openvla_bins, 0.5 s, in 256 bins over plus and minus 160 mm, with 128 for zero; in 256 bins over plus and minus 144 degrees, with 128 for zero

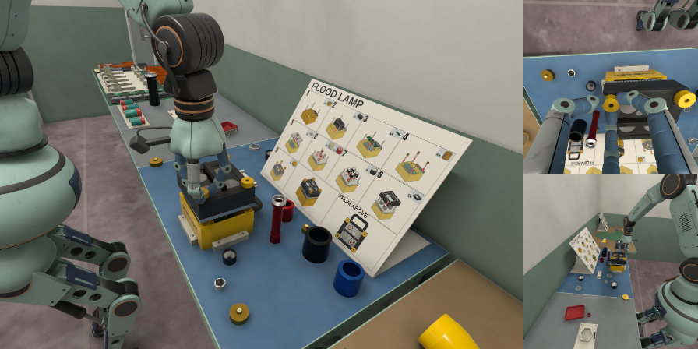R -110 30 536, -4 84 55, 3 -55 84, 19, tips 0 -18 145, 16 8 146, -14 9 146. Base. Camera 459, 5 -84 -53

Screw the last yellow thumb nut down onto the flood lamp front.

128 128 128 125 172 156 7 128 128 128 128 128 128 128 128 128 128 128 128
